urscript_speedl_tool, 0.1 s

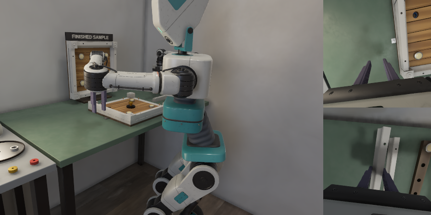R 6 396 1788, 0 100 0, 74 0 -67, 37. L -297 381 1122, 0 100 0, 65 0 76, 45. Base. Camera 476, 2 30 95, 100 -6 0

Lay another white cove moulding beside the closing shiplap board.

speedl(in_tool([-0.097, 0.002, -0.046, 0.00, 0.01, 0.70]), a=5) # right
rq_move(201) # right
speedl(in_tool([0.000, 0.000, 0.000, 0.00, 0.00, 0.00]), a=5) # left
rq_move(165) # left
set_base([0.000, 0.000, 0.00])
